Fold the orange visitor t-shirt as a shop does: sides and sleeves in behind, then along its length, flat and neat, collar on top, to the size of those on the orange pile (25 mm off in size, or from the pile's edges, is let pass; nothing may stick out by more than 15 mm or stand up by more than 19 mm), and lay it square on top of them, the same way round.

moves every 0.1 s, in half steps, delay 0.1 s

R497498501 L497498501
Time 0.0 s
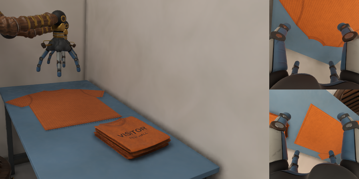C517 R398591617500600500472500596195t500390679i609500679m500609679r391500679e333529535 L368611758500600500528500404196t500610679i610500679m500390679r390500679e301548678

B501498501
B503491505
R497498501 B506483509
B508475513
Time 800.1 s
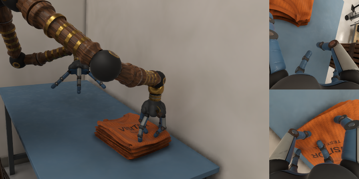C517 R531650555499600500418499558034t500473679i597500678m500527679r403500679e477549471 L427618615514579440517439423030t500525679i646500657m500475679r355500659e318593668

R496510499
hold
hold
hold
hold
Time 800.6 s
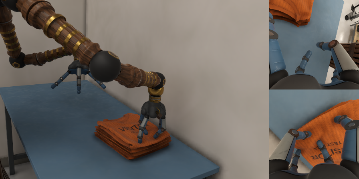C517 R531651555499600500418499558034t500474678i597500678m500527679r403500679e477549472 L427618615514579440517438423030t500525679i646500657m500475679r355500659e318593668

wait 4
R496502500
R496492500
R498480499
R498468499
R496460500e507480492
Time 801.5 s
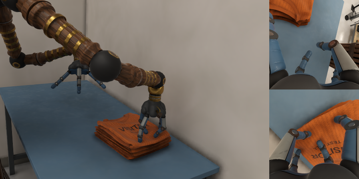C517 R531650555499600500418499558034t500473678i597500678m500527679r403500679e477549471 L427618615514579440517438423030t500525679i646500657m500475679r355500659e318593668

R495450502501502498500e511474493
R493438508500504500500
R488430515500506500500
R483424521500508500500
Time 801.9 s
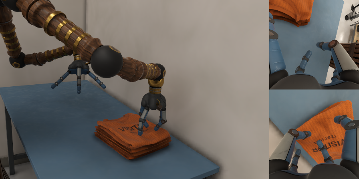C517 R531639555500600500419500559034t500473679i597500678m500527679r403500679e478544468 L427618615514579440517439423030t500525679i646500657m500475679r355500659e318593668

R482422530499512502500
R482426536499512502500
R484436537500510500500e520478520
R486448531500510500500e518480520
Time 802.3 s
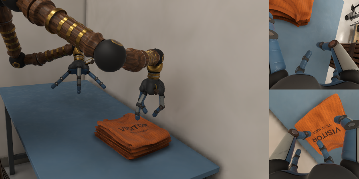C517 R528622561500600500424500565034t500473679i597500678m500527679r403500679e481538468 L427618615514579440517438423030t500525679i646500657m500475679r355500659e318593668

R490464520499508502500e515484516
R491478514
R495488507500502500500
hold
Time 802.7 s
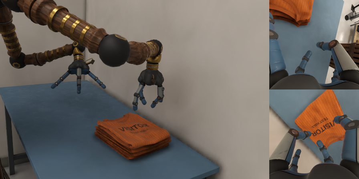C517 R526614567500600500428500570034t500473679i597500678m500527679r403500679e484535471 L427618615514579440517438423030t500525679i646500657m500475679r355500659e318593668

hold
hold
R492494516t500497500i530500492m500503500r471500492
R488488532498502499500t500491500i546500482m500509500r455500482
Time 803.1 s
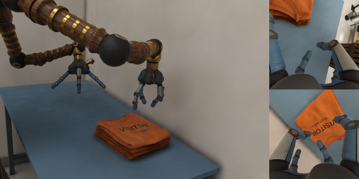C517 R526613567500600500429500570035t500473679i598500678m500527679r401500679e484535471 L427618615514579440517439423030t500525679i646500657m500475679r355500659e318593668

R486488537t500486500i539500481m500514500r461500482
R486488537499502497500t500484500i521500486m500517500r478500486
R486488536499504497500t500483500m500518500
R485488533499504497500t500483500m500518500
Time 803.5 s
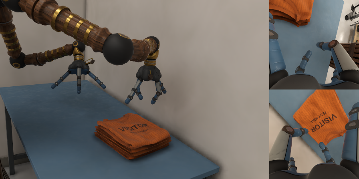C517 R523611575501600499430501571067t500456679i642500661m500543679r355500659e486534477 L427618615514579440517438423030t500525679i646500657m500475679r355500659e318593668

R484488530497502497500t500483500m500519500r498500498
R484488530t500483500m500519500
R482490530499502497500t500483500m500518500
R480490529497502497500t500483500i502500498m500518500
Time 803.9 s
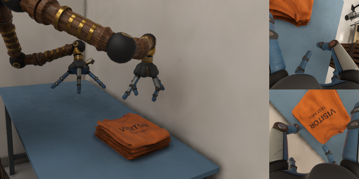C517 R521609582503600497431504573113t500433679i644500659m500566679r356500659e489534483 L427618615514579440517439423030t500525679i646500657m500475679r355500659e318593668

R479490526496502499500t500483500m500518500r497500497e511490532
R480490524498502499500t500483500m500518500
R483490523499502497500t500483500i503500497m500518500
R480490524497502497500t500485500m500518500
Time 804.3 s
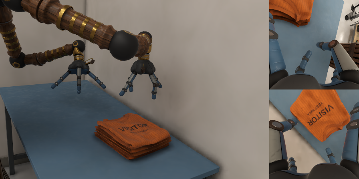C517 R517607588504600495433506574158t500411679i644500660m500588679r356500660e491532489 L427618615514579440517438423030t500525679i646500657m500475679r355500659e318593668

R481492523497502497500t500483500m500517500
R481492523497502497500t500491501m500512500
R481492521497502497500t500493500
R481492521495500496500t500496500m500502500
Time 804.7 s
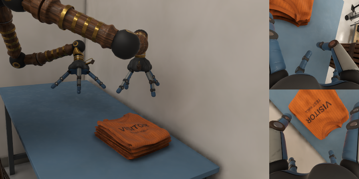C517 R513606593506600493434510575195t500393680i644500660m500609679r356500660e492532494 L427618615514579440517438423030t500525679i646500657m500475679r355500659e318593668

R481492521495500496500t500498499
R482492519497502497500
R488496510
R495498502
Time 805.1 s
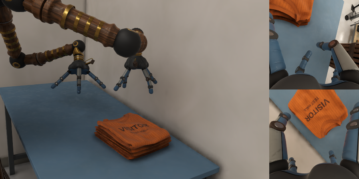C517 R510604597509599490435514575195t500390679i644500660m500610679r356500660e493531500 L427618615514579440517438423030t500525679i646500657m500475679r355500659e318593668

hold
hold
hold
R486498486 L489498507504500501500t500503500m500498500
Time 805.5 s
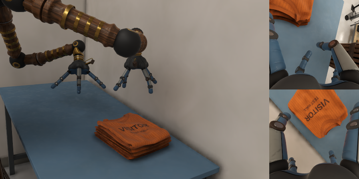C517 R510604597509599490435513575195t500390679i644500660m500610679r356500660e493531500 L427618615514579440517438423030t500525679i646500657m500475679r355500659e318593668

R474498473e498500478 L479496511506500502500t500509500m500492500
R470496467e495500473 L476494512506500502500t500513500m500487500
R471496470e494504472 L477494510508500501500t500516500m500483500
R473498470501500503500e493506474 L479494511508500501500t500517500m500482500
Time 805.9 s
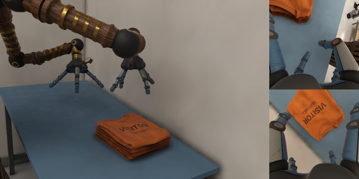C517 R504604591509599490435513575195t500390679i644500660m500610679r356500660e492532493 L423618618513582444518443420056t500538679i646500657m500463679r355500659e315592670

R473498470 L478496513507500503500t500517500m500481500
R473498469 L478496513507500503500t500517500m500482500
R471498470499500502500 L478496513506500502500t500517500m500482500
R471496470 L478494513506500502500t500517500m500482500
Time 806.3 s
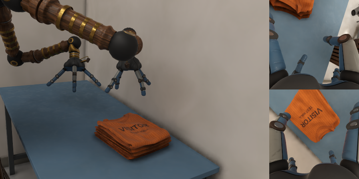C517 R499604585508599491435512575195t500390679i644500660m500610679r356500660e490533488 L419617621512585448519447417096t500558679i646500657m500443679r355500659e313591672

R471496470 L478496513507500503500t500517500m500482500e493488519
R473498470501500503500 L476496512507500503500t500517500m500482500
R473498470 L476496512508500501500t500517500m500482500
R471498470 L478496513508500501500t500517500m500482500e492484521
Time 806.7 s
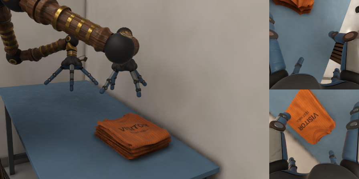C517 R493604578507599492435511575195t500390679i644500660m500610679r356500660e488534481 L414616624511588453520452415140t500581679i646500657m500421679r355500659e310589675

R471498470 L479494511507502503500t500516500m500482500e494476532
R473498470 L478494513506502502500t500517500m500482500e495472536
R473498470501500503500 L478496513506500502500t500513500m500484500e492474533
R472498468 L478496513506500502500t500508500e491480522
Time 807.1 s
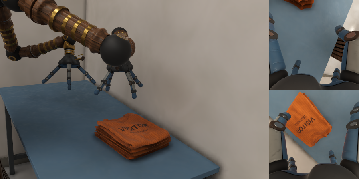C517 R487603571507599492435510575195t500390679i644500660m500610679r356500660e484536472 L409615627509591459520458412192t500606680i646500657m500394679r355500659e307583682

R472498468 L479496511507500503500t500506499
R471498470 L476496512508500501500t500503499
R471498470 L476494512506500500500t500501500
R471498470501500503500 L478494513507500503500t500499500e494482521
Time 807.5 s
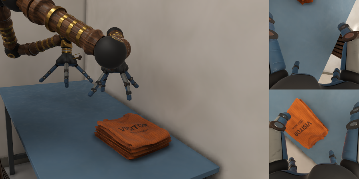C517 R481603563506600493435510575195t500390679i644500660m500610679r356500660e480536465 L404614630509593463521462410196t500611679i646500657m500390679r355500659e303580684

R473498470 L478496513507500503500e497472531
R473498470 L479496511507500503500e494470532
R473498470 L478496513507500503500e493470529
R473496469 L478496513506502500500e491476522
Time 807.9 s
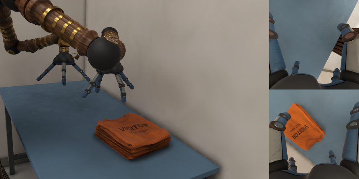C517 R476603558505600493435508575195t500390679i644500660m500610679r356500660e477537459 L400614633507595469522468408196t500610679i646500657m500390679r355500659e302576690

R471496470502500501500 L479496511506500500500
R469498469 L478496513507500503500
R473498470 L479494511506500502500
R485498484499500502500 L487496506504500501500
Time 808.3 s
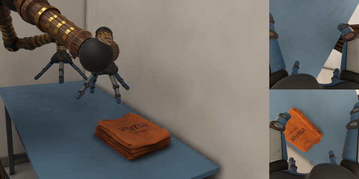C517 R469603550505600495435508575195t500390679i644500660m500610679r356500660e471537450 L395613636506596474522473406196t500610679i646500657m500390679r355500659e298571693

hold
hold
R498500499
hold
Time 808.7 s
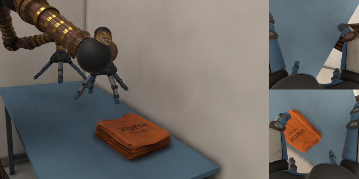C517 R469603550504600494435507575195t500390679i644500660m500610679r356500660e471537450 L395613636505597475522474406196t500610679i646500657m500390679r355500659e299571694

R496498499
hold
hold
L497500501
